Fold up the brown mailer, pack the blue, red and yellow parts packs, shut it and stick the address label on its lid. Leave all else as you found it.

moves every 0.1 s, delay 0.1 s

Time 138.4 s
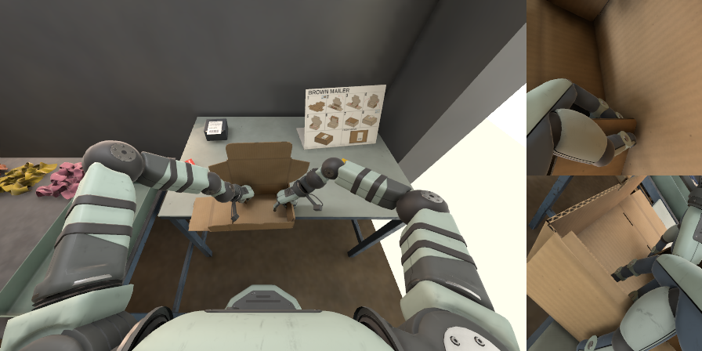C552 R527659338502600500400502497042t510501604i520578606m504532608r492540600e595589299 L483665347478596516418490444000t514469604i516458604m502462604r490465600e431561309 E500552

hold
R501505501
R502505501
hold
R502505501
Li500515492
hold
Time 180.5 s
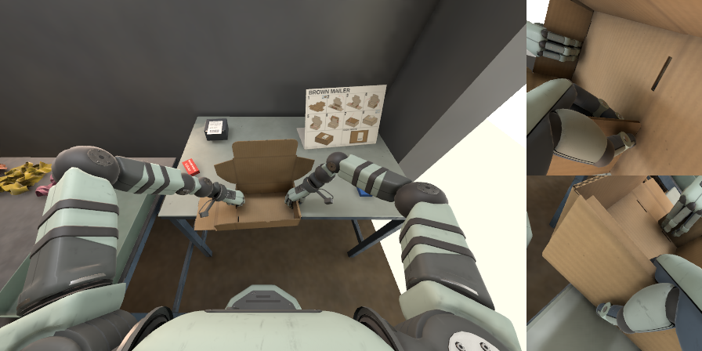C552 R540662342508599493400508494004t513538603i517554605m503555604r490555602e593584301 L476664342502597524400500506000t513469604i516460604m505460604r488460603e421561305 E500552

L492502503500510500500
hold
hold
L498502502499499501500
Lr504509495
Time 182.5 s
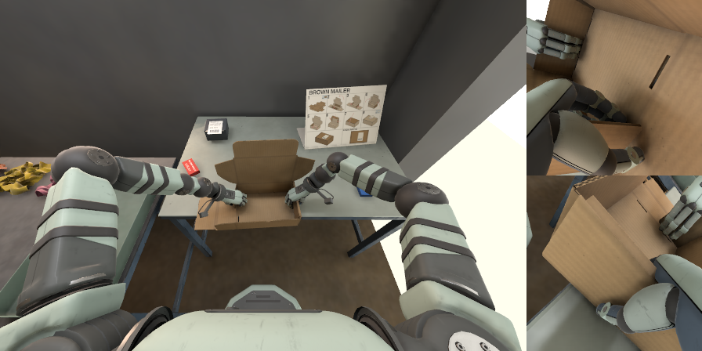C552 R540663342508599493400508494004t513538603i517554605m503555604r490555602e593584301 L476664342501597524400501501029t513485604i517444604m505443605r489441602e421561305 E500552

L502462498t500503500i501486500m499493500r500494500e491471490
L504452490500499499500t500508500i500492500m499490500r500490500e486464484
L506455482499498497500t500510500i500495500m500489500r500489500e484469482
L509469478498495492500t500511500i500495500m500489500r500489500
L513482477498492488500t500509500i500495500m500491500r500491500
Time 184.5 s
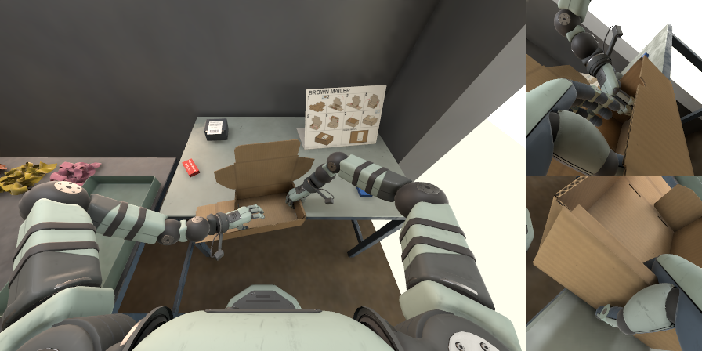C552 R540663342509599493401508494004t512536604i517551604m503554604r490556602e593584301 L496647316544587522423549460062t515498604i518424606m503424605r489423602e402573294 E500552

L500498513499500503500t497499500
L500499508
hold
hold
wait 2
L501500501
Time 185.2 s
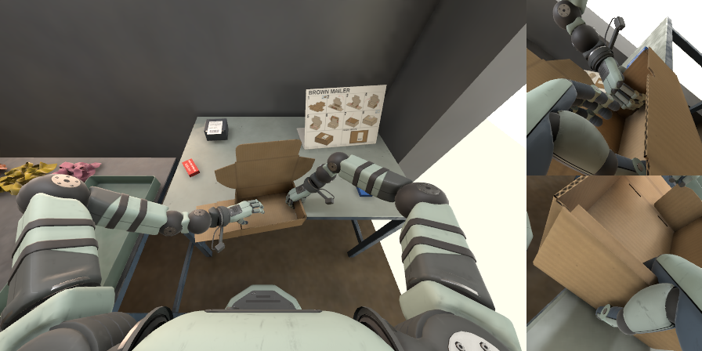C552 R540663341508599492400508494004t512536604i517551604m503554604r490556602e593584301 L495646320541589521421547459062t513498604i518424606m503424605r489423602e404570296 E500552

L501501501
L501501501
hold
hold
R503509497 L501487500e495492496
R503508497e497507499 L501473500
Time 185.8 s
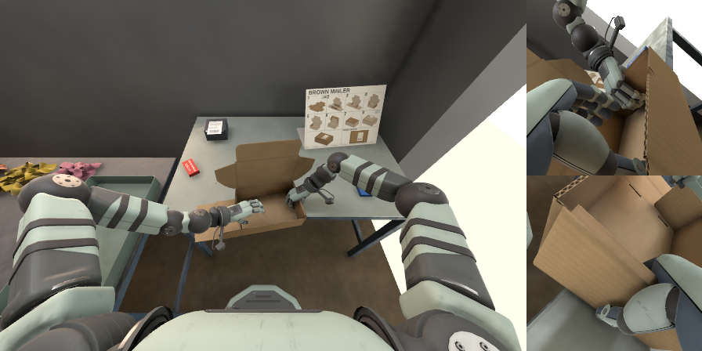C552 R540663341508599492400508494004t512536604i517551604m503554604r490556602e593584301 L496646320541589521421546459062t513498604i518424606m503424605r489423602e404570296 E500552

R503507497 L500467500
R502506497 L502470498
L511482489501497498500
L521496479502494496500
L525503474503493496500
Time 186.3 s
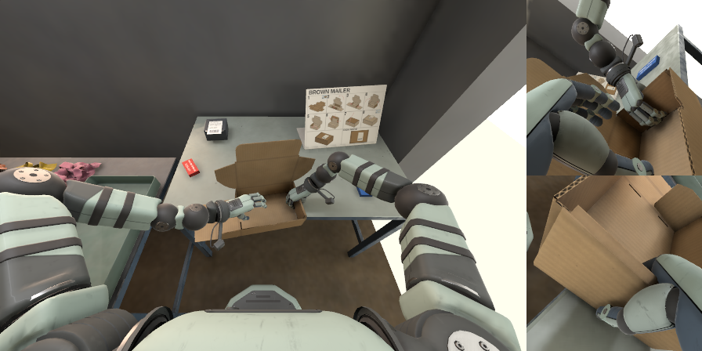C552 R541663341508599492400508494004t511536604i517552604m503554604r490556602e593585301 L498633317543587523424548457062t513498604i518424606m503424605r489423602e401562292 E500552

L525505475503493496500
L520514480502494497500
L514523487501496498500
L507530496500498500500
L502532501
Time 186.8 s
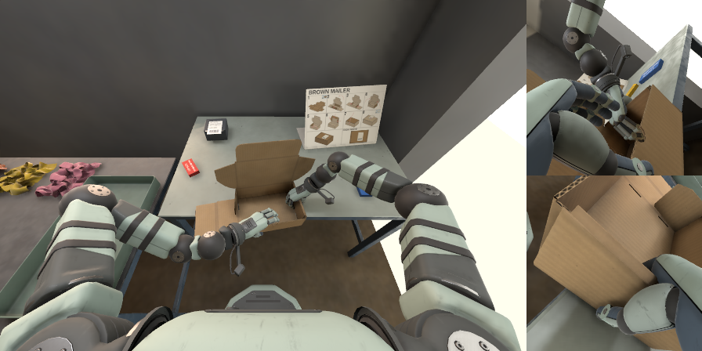C552 R540663341508599492400508495004t511536604i517552604m503554604r490556602e593585300 L509640308544585530431553451062t513498604i518424606m503424605r489423602e409582298 E500552

L500521502
hold
hold
hold
hold
R502506497498501498500 L500499504498500502500
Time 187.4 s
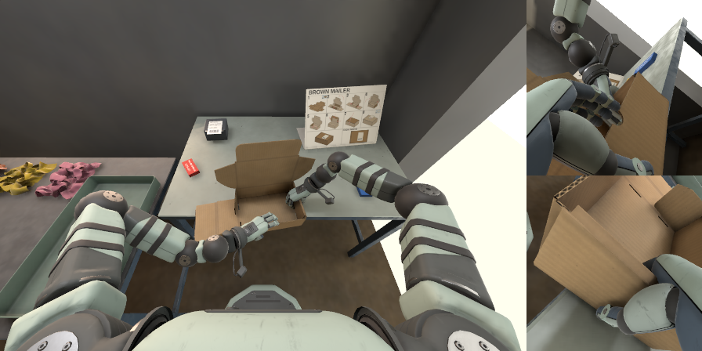C552 R540663341508599492400508495004t511536604i517552604m503554604r490556602e593585300 L509647308543585530431553451062t513498604i518424606m503424605r489423602e411589298 E500552

R502506497498501497500 L499498509497500503500
R502506497499501496500 L499498511498500504500
R502506497499501496500 L499498511498500504500
L499499511
L498500511499500501500
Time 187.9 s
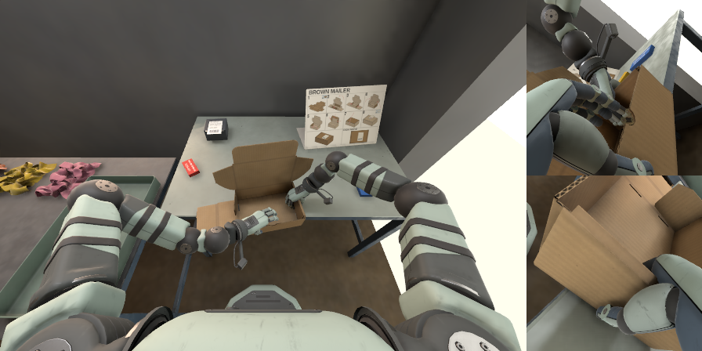C552 R540663341513599493401512495004t511536604i517552604m503555604r490556602e593584301 L508647313539588527428547449062t513498604i518424606m503424605r489423602e412581300 E500552

L498501511
L498500511
L499500511t499499500
R502506497 L499500510t498498500
Rt505527484i500484494 L500500507
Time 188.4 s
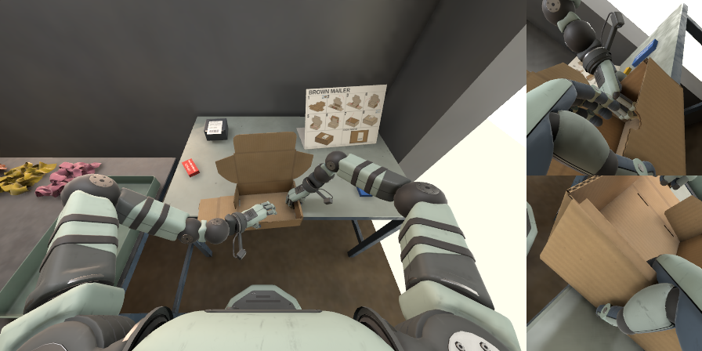C552 R541663341513599492401512495004t512537603i517553604m503554604r490555602e592584301 L507647319538589526428546449063t514500604i518424606m503424605r489423602e413577301 E500552

R502506497 L500500503e497502498
Lt498496501e497502498
hold
L501499499500501500500
L504497493500508500500t497496500
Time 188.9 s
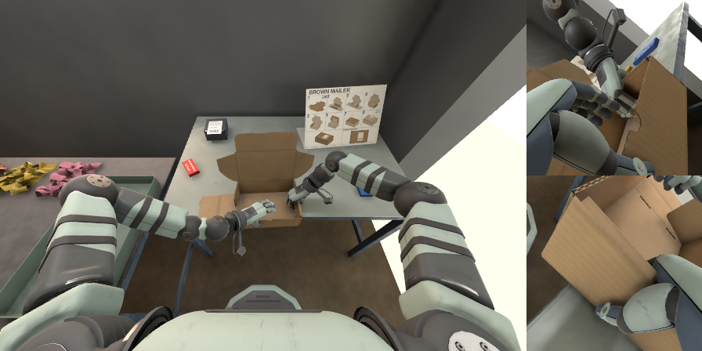C552 R541663341513599492401512495004t513537603i518553605m503554604r490554602e592584301 L507647320538589526427546449063t514499605i518424606m503424605r489423602e412577300 E500552

Rt503527485 L508495488500514500500t497495500
L519496490500513500500
L531498495500510500500t501501500
L538499499500508500500
L539498500500506500500t502503500
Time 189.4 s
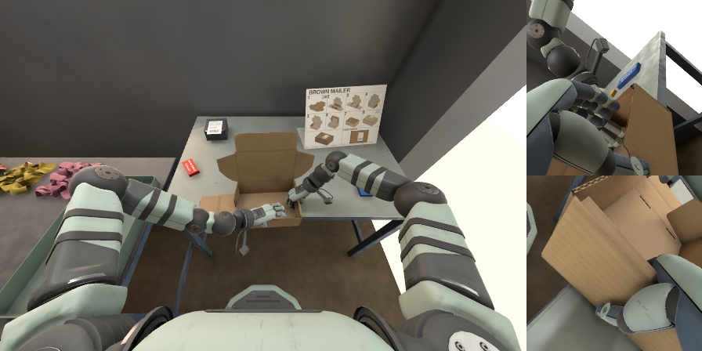C552 R541663341513599492401512495004t513537604i518553605m503554604r490554602e592584301 L517645316543588518419547464059t511496605i518424606m503424605r489423602e418573304 E500552

L538499500500506500500
L535499500500506500500
L523499503
L509500505
L502500506
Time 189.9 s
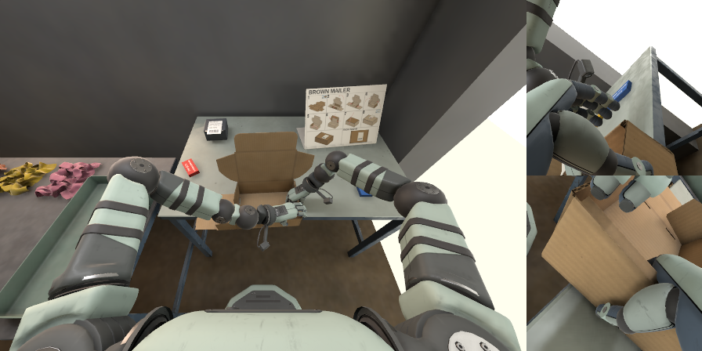C552 R540663341513599492401512495004t513537604i518553605m503554604r490554602e592584301 L532645317544589514416547471061t513498605i518424606m503424605r489423602e433573309 E500552

L501500506
L501500507
L501500507e500503500
Rt502526485
Lt497498500
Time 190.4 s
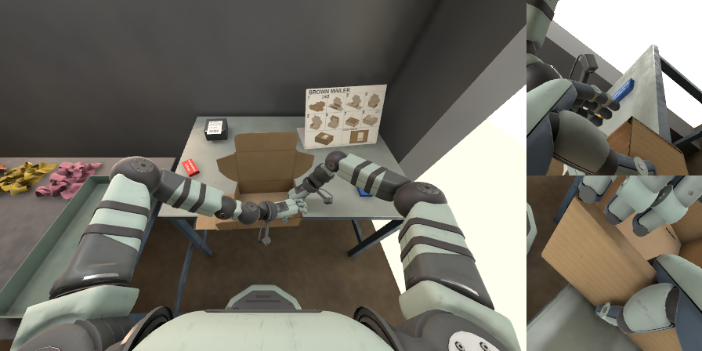C552 R540663341513599492401512495004t513537604i518553605m503554604r490554602e592584301 L533645320544588514416547471063t515499605i518424606m503424605r489423602e434573310 E500552

hold
hold
L496483496t497497500i500502500m500503500r500503500
L491468493501501501500t498494500i500506500m500507500r500507500
L479470497502503503500t499491500i500509500m500510500r500510500
L467482503502505506500t500490500i500511500m500510500r500510500
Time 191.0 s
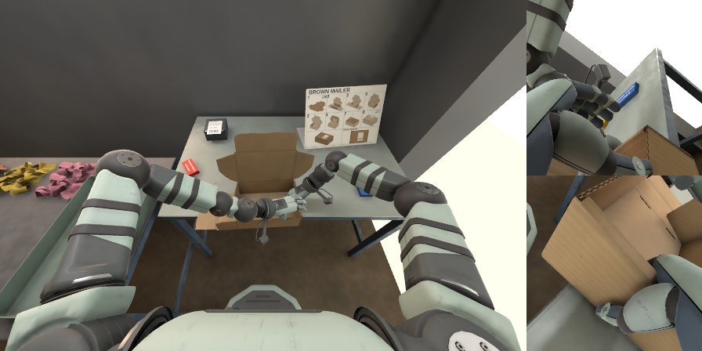C552 R540663341513599492401512495004t512537604i518553605m503554604r490554602e592584301 L531637319544589515416546472055t513495605i518428606m503428606r489428602e431567309 E500552

L460494508503507509500t500491500i500504500m500505500r500505500
L458502511503508510500t500497500i500504500m500504500r500504500e475482487
L457506512503508510500t500497500
L456507512503507510500i500504499
L457506512504508511500t500491498i500506499m500503499
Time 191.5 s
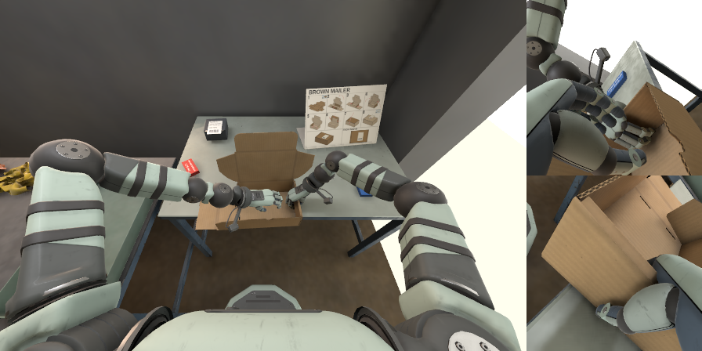C552 R540663341513599492401512495004t512537604i518553605m503554604r490554602e592584301 L509636324531594516407533486037t513486605i518436606m503437606r489436602e419555303 E500552

L458506513504508511500t500499500i499500500m500500499
L460506516504509512500i500498500m500499500
L462507520504510512500
L465507524505511513500i500499500
L468510526505511512500
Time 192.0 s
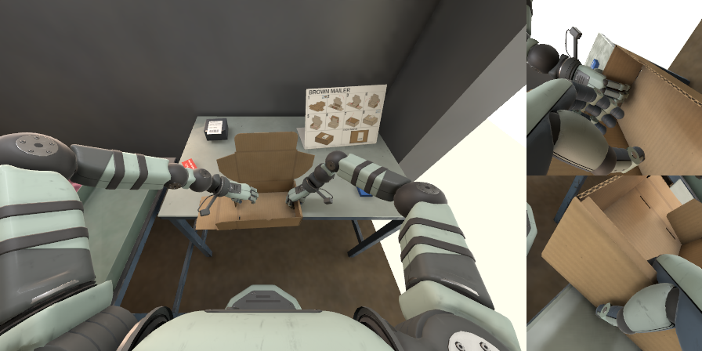C552 R541663341513599492401512495004t512537604i518553605m503554604r490554602e592584301 L486640333514597519401514504035t513484605i518437605m503437605r489436602e414548298 E500552

L475518525504508510500
Rt501526485i499483493m501494498 L483526521502505507500
L492519512501503504500
hold
hold
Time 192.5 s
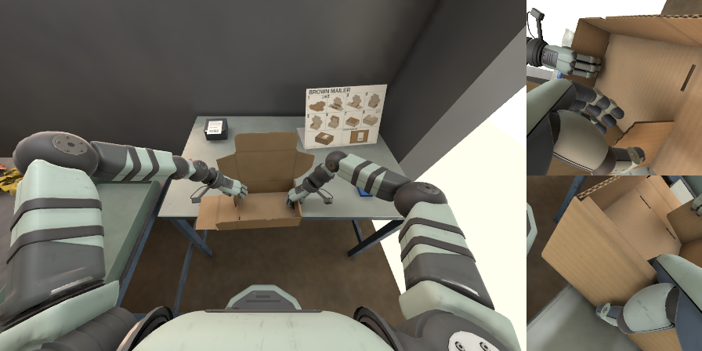C552 R541663341513599492401512495004t512537604i518553604m504554604r490554602e592584300 L476649343504597523401500516035t513485605i517437605m503436605r489436602e419550301 E500552

hold
hold
hold
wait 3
L500508499t500496500i500503500m500504500r500504500
L499517498t500494500i500505500m500505500r500506500
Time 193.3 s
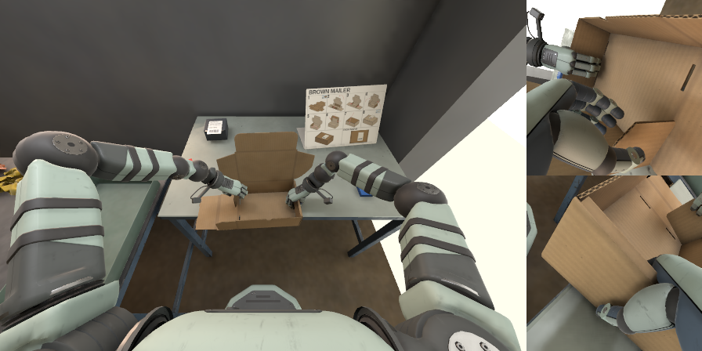C552 R541663341513599492401512495004t512537604i518553604m504554604r490554602e592584301 L476649343504597523401500516035t513485605i517437605m503437605r489437602e419550301 E500552

L499521498m500505500e500519505
L499520498t500499500i501500500m500501500r500503500
L499520498500499500500t500492498i500504499m500502499
L499519498t500499500i500501500m500502500
L500512498t500496499m500501500
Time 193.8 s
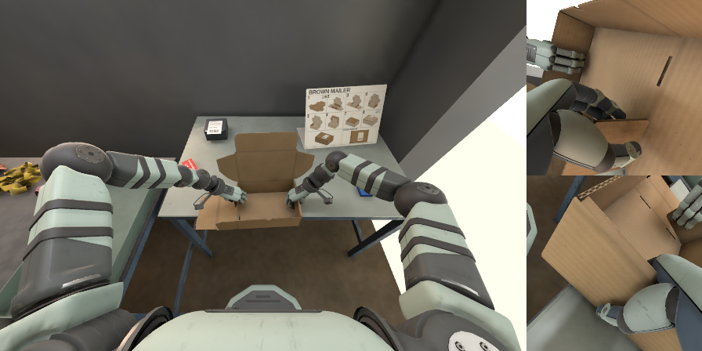C552 R541663341513599492401512495004t512537604i518553604m504554604r490554602e592584301 L476660342503597523401500515022t513477604i518442605m504442605r489442602e420557303 E500552

Lt501492498i500504500m500503500
Lt500502500i500501500m500501500
hold
L500500500t499503501i500500501m500501500r500502500
Lt500498500i500504500m500505500r500506500
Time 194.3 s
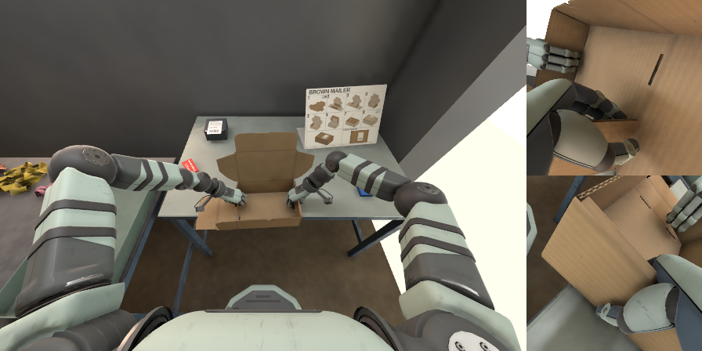C552 R541663341513599492401512495004t512537604i518553604m504554604r490554602e592584301 L475662342504597523401500515020t513477604i518444605m504444605r489443602e420560304 E500552

Lt500497500i500505500
Lt500496500i500506499m500505500r500506500
Li500505500m500505500r500506500
Lt500497500i500504500m500505500r500506500
Lt500497500i500504500m500505500r500506500
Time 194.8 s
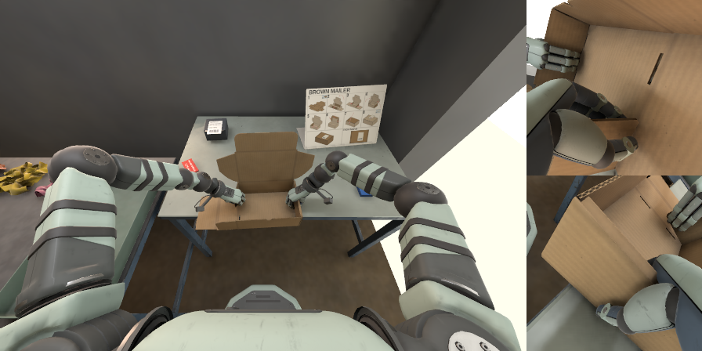C552 R541663341513599492401512495004t512537604i518553604m504554604r490554602e592584301 L475662342503597523401500515009t513472604i518451605m504451605r489451603e420560304 E500552

Lt500497500i500505500m500505500r500506500
Lt500497500i500505500m500505500
Lt500496500i500505500
Lt500496499i500503499m500501499r501503499
Lt502484493i499508495m500504497r501504498
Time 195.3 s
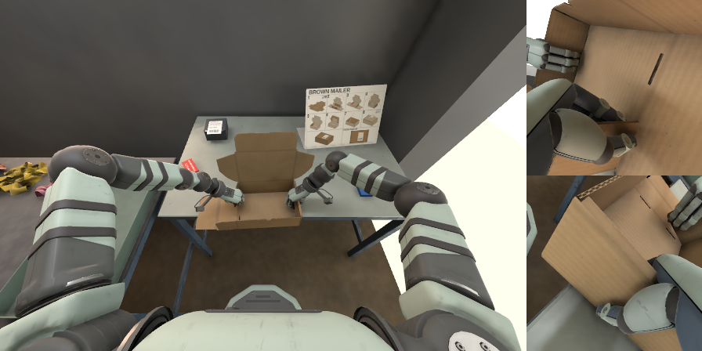C552 R541663341513599492401512495004t512537604i518553604m504554604r490554602e592584301 L475662342504597523401500515001t513470605i518457606m503457606r489457603e420560304 E500552

Lt503473486i498514491m500507495r501505497
Lt504471484i498515491m501508495r501506497
Li498516492m501509496
Lr501505498
Lt503473486
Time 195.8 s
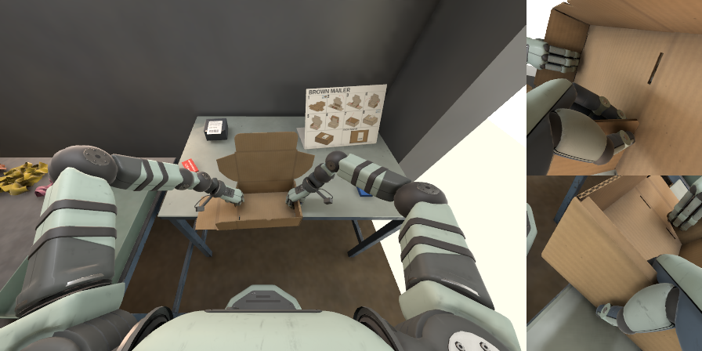C552 R540663341513599492401512495004t512537604i518553604m504554604r490554602e592584301 L475662342504597523401500516000t513467603i518457605m504457605r489458602e420560304 E500552

Li498517491m501509495
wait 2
L501501500500497500500
L503503499500494500500
L503504499500493500500
L503506499500493500500
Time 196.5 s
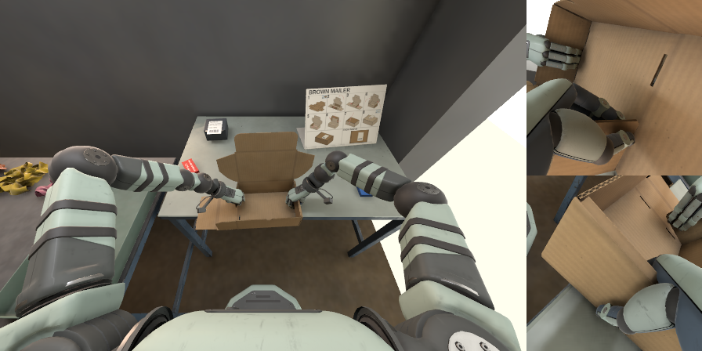C552 R540663341513599492401512496004t512537604i518553604m504554604r490554602e592584301 L476662342503597524401500511000t513467603i518458605m503458605r489458602e420560304 E500552

Rt500526485i499482492m500495498r501498500 L503507500500493500500
L502507500500494500500
hold
L499504500499498500500
hold
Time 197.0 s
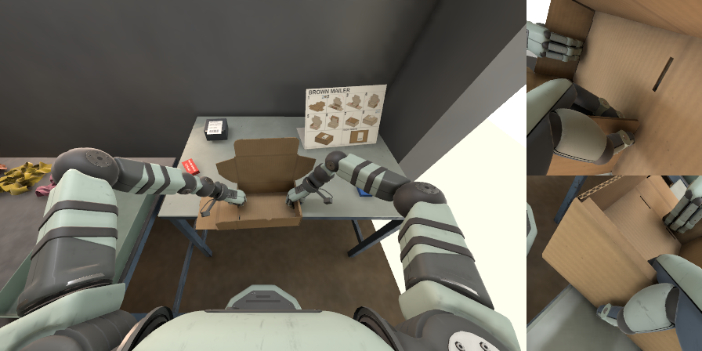C552 R540663341513599492401512496004t511537603i517553604m504554604r490554602e592584301 L478664342501597524400500503000t513467603i518458605m503458604r489458602e420562305 E500552

hold
R502508497
R502509497
R502511497
R502513497
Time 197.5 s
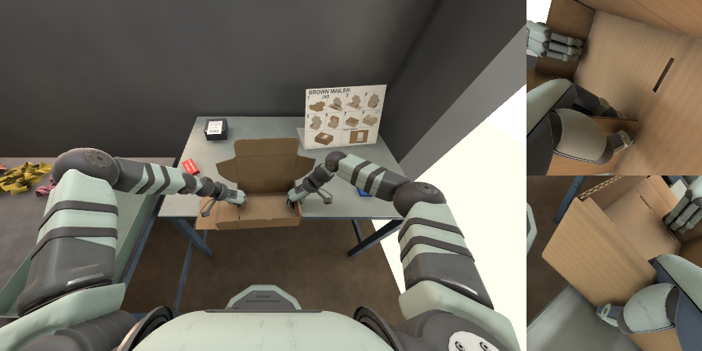C552 R540663341513599492401512496004t511537603i517553604m504554604r490554602e592585301 L478664343501597524400501502000t513467603i518458605m503458604r489458602e420562305 E500552

R503514497t505527484i500486495r499496499
R503516497
hold
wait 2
Rt503522489i500490497m500498500
R503516497t502517492i500493498m500499500r500498500
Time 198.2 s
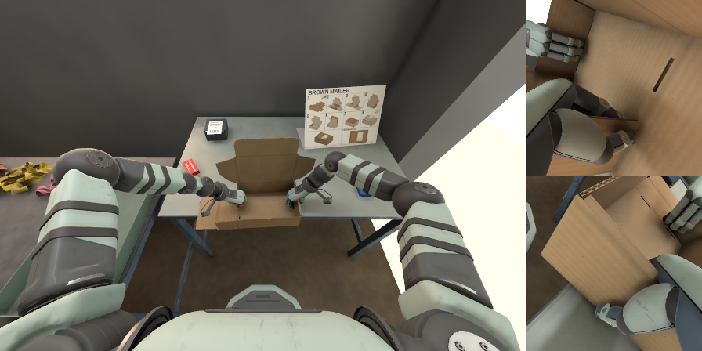C552 R540663342512599493401512495004t513537603i517552604m504553603r489553602e592585302 L478664343501597524400501502000t513467603i518458605m503458604r489458602e420562306 E500552

Rt502513495i500495499m500500501
Rt501511496i500496500m500501501r500499500
R503516496t501509497i500497500
Rt500508497i500498500m500502501
Ri500499500
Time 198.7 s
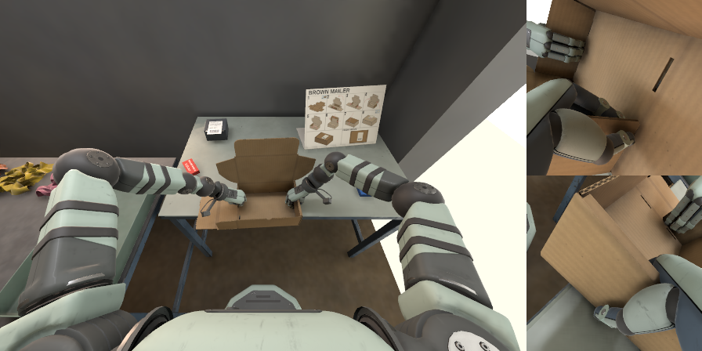C552 R540664342512599493401512495005t513534604i517552604m504553603r489553602e591585302 L478664343501597524400501502000t513467603i518458605m503458604r489458602e420562306 E500552

Rt500508497i500501500m500503501
Rt500507497 L499503501
Rt500507498
Rt500506499m500504502
Rt500505499i500502501
R504516497t500504499
R504517496i500503501
R503517496t500504499m499505502r500501500
Rt500504499
R503518496
Rt500504499
Ri500504502r500502501
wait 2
R504516496
R504513496
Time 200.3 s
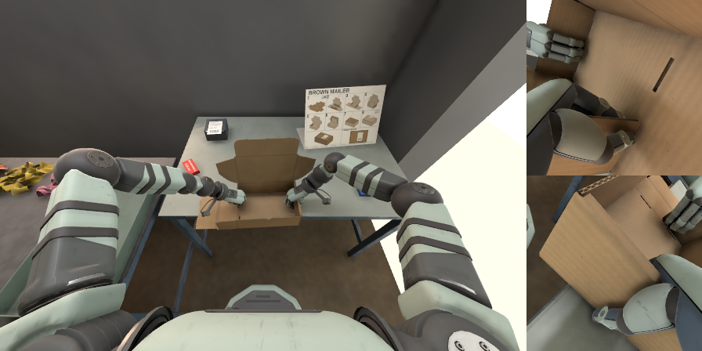C552 R539664342512599493401511495007t513532605i517550603m503552603r490552601e591585303 L478664343501597524400501502000t513467603i518458605m503458604r489458602e420562306 E500552

R504511496
R503509496
R503507496m500505502
R502505497
R502503497 Lt502472485m501507496
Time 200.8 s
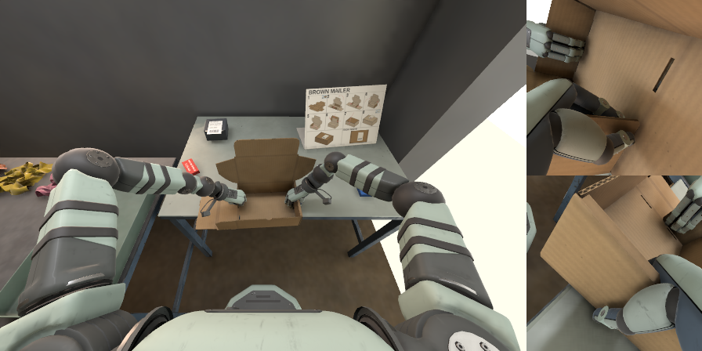C552 R540663341513599493401512495007t512533605i517552604m503554603r489553602e591585302 L478664343501597524400501502000t513467603i518458605m503458604r489458602e420562305 E500552

R502501497
hold
R501502497t501502499
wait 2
R501500498
R500498498t500501500m500501500
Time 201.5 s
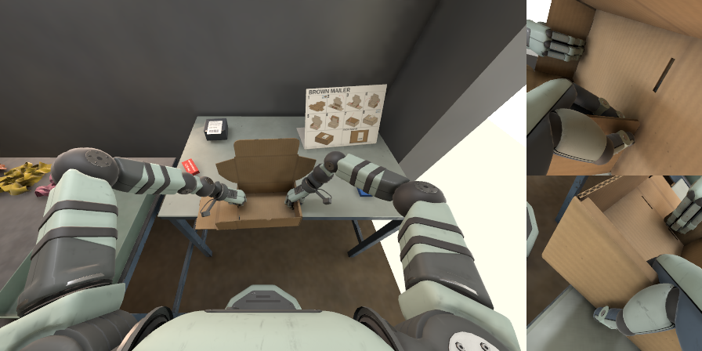C552 R540663340513599492401513495009t512533605i517554605m503556604r489554602e592584301 L478664342501597524400500502000t513467603i518458605m504458604r489458602e420561304 E500552

R499496498t500499500
R499495499r500501500
Rt500499500i500501500m500501500
Rt500498500r500502500
Rt500496500i500503500m500503500r500503500
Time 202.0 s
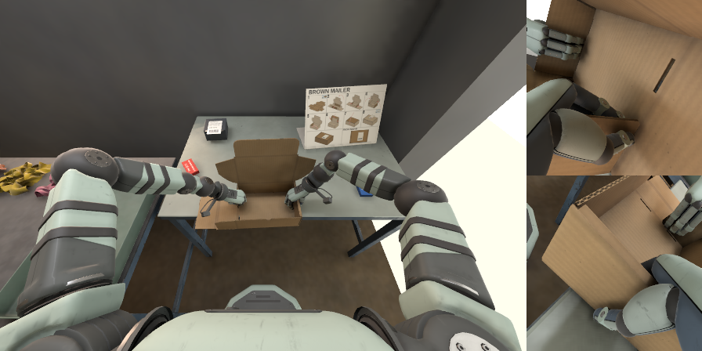C552 R540662340513599491401513495011t512532605i517555605m503557604r489555602e592583301 L478664342501597524400500502000t513467603i518458605m504458604r489458602e420561304 E500552

Rt500491500i500507500m500507501r500506500
Rt500489500i500506500
Ri500503500m500504501r500502500
R500497499i500499500m500501500r500499500
R500482498501504500500t500495500i500502500m500503500r500502500 Lt503472485m500507497
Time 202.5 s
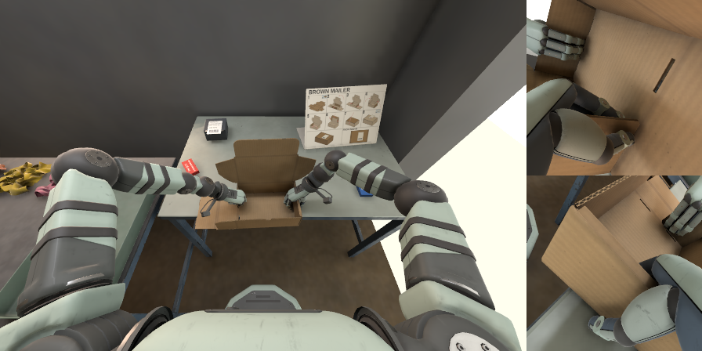C552 R540662340513599491401513495028t512522605i517562605m503564605r489561602e592583301 L478664342501597524400500502000t513467603i518458605m504458604r489458602e420561304 E500552

R500467497501509501500t500492500i500506500m500506500r500506500e517492491
R501469495502514502500t501490500i500510500m500510500r500510500
R501480494502517502500t501489500i500511500m500511500r500511500
R501486494502519502500t500488500i500511500m500511500r500511500
R501486494502519503500t500491500
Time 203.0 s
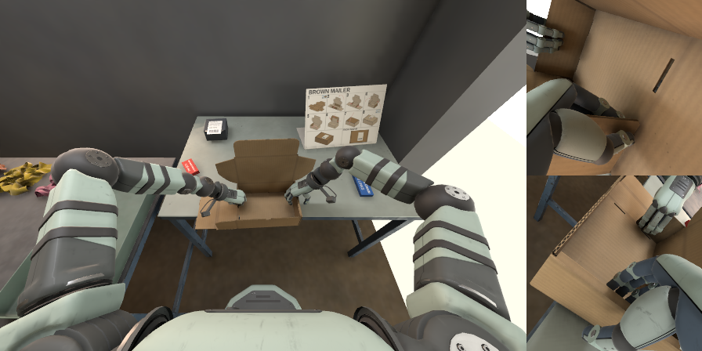C552 R540650339510599491402511514048t513511605i517570605m503573605r489569602e601581295 L478664342501597524400500502000t513467603i518458605m503458604r489458602e419562304 E500552

R501487494502519503500i500503500m500503500
R502488494502518503500m500499500
R502489494502518502500i500499500
R503489494503518502500m500497500
R508492494503517502500
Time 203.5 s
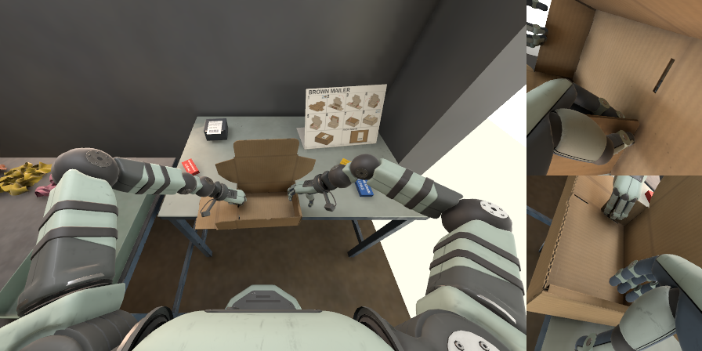C552 R541644336502600493412505547063t513502605i518577605m503579605r489576602e611581287 L478664342501597524400500502000t513467603i518458605m503458604r489458602e419562304 E500552

R513496495502515502500e513503483
R509502497501509501500
R503508499500503501500
R500511500
R500512499
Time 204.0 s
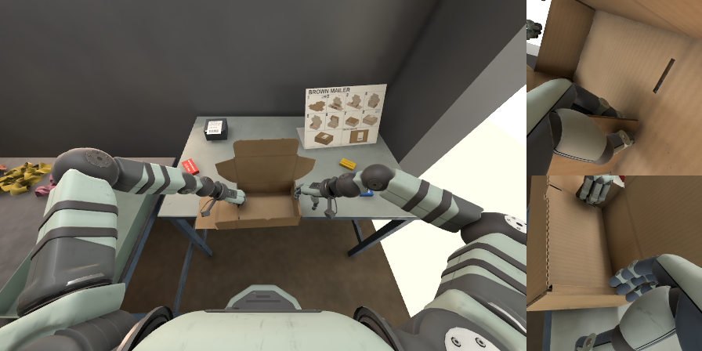C552 R544643334498600496424501565062t513502605i518576605m503577605r489577602e616582280 L478664342501597524400500502000t513467603i518458605m503458604r489459602e419562304 E500552

R501515498
R501518497m500503502
R502518497
Rm499503504
hold
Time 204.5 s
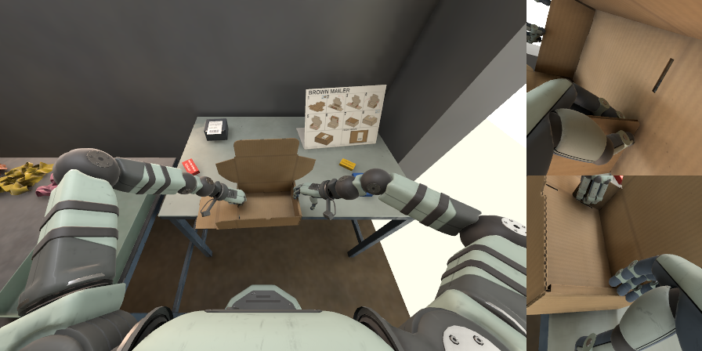C552 R544644336495600499424497565060t513502605i518576605m504573602r489577602e617583280 L478664343501597524400500502000t513467603i518458605m503458605r489458602e420562305 E500552

Rm498504505
Rm498505505
Rm498506506
R503514495m498507506
R499501496496496496500m497508506
R494490496496492496500m497510506
R486489498497487497500m498510504
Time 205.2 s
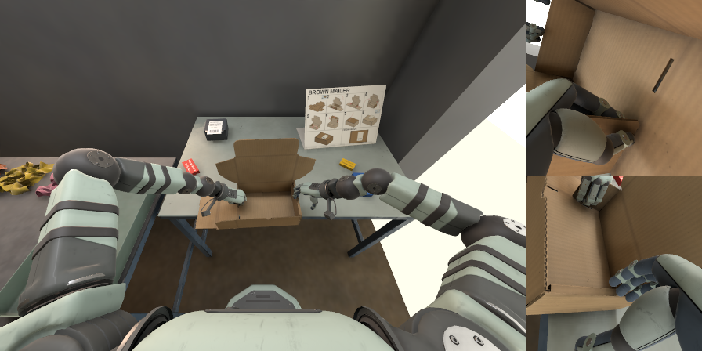C552 R544643336496600499423498563060t513502605i518576605m503574605r489577602e616582280 L478664343501597524400500502000t513467603i518458605m503458605r489458602e420562305 E500552

R480492500499484498500m501504500e486498518
R479496500501482499500m502496497e484502518
R480499499501482499500m502495497
R481501499501482500500m501496498
R481501500501483500500
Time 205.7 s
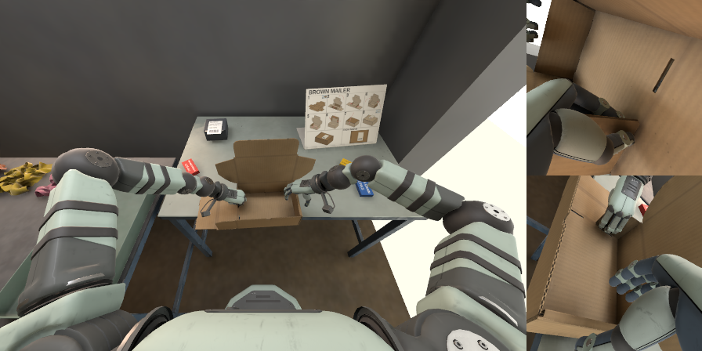C552 R535641335499600497408501539063t513502605i518576605m503578606r489577602e610581287 L478664342501597524400500502000t513467603i518458605m503458604r489459602e420562304 E500552

R481501501501483500500
R481502500501483500500
R481504500501482500500
R481508500501483500500
R484520499500486500500e477510514
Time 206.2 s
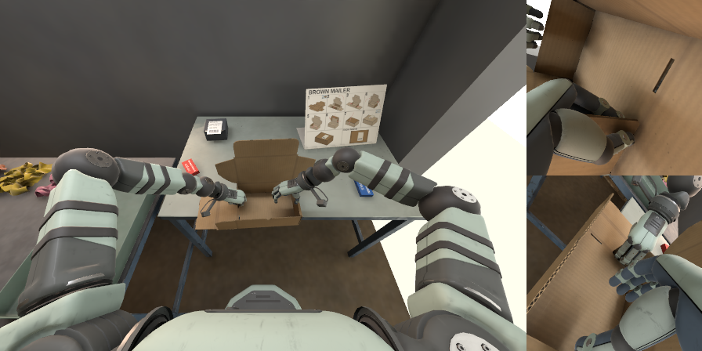C552 R525642335500600499400500508062t513502605i518576605m503576606r489577602e600580296 L478664342501597524400500502000t513467603i518458605m503458604r489459602e420562304 E500552

R488533499500489500500
R494543499
R498545500501498500500
R500534499
R500521499
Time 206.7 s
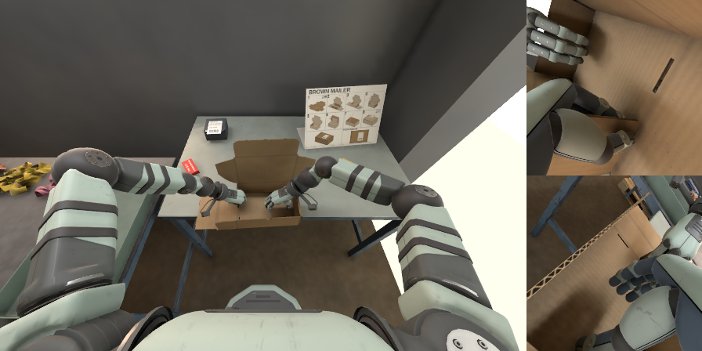C552 R520659335500600499400500491062t513502605i518576605m503576606r489577602e591587300 L478664342501597524400500502000t513467603i518458605m503458604r489459602e420561304 E500552

R500514499
R501514498
R502515498e496510499
Rm499503501
Rt499503500i500501500m499504501
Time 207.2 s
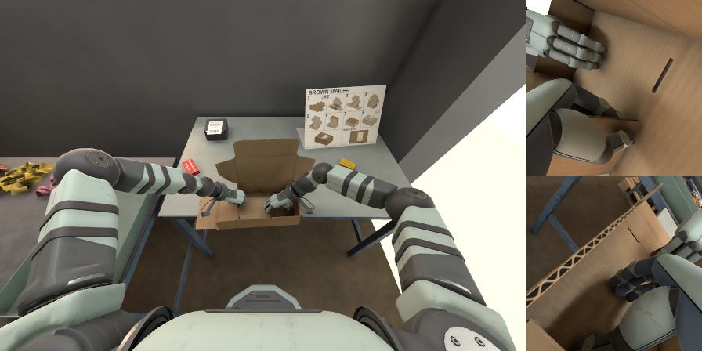C552 R520664337499600501400499491062t513500604i518575605m504574605r489577602e590590301 L478664343501597524400500502000t513467603i518458605m503458605r489458602e420562305 E500552

Rt499504500m499505501
Lt502479491i499513494m501505498r501503499
Rt499505501i500502500m499506501 Lt500492497i500504498m500502499r500501500
R503515498m498506501 Lt500501500i501500500m500499500r500499500
Rm498506501 Li501499500
Rm498507501 Li500499500m500499500r500499500
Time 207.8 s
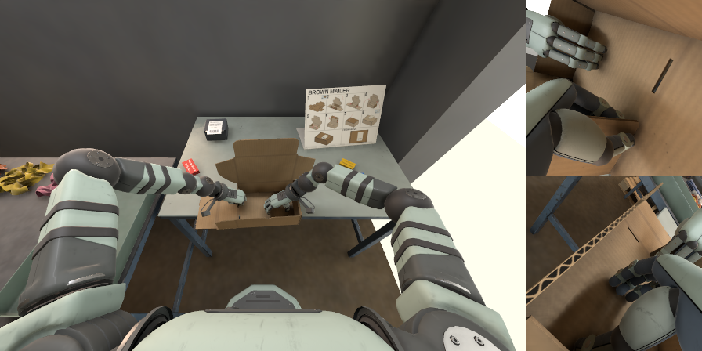C552 R520664337499600501400499491062t513501604i518576605m504575605r489577602e590591302 L478664343501597524400500501000t512469604i518456605m503457605r489457603e420562306 E500552

Rt498505500 Lt501500500m500499500r500499500
Rt498506500 Lt501502500i501497500m500497500r500496500
Lt500507500i501490500m500491500r500491500
Rm499507502 Lt500512500i500485500m500489500r500486500
Rt498506501 Lt500512500i500481499m500488500r501491499
Lt500511500i500477499m500488500r501490500
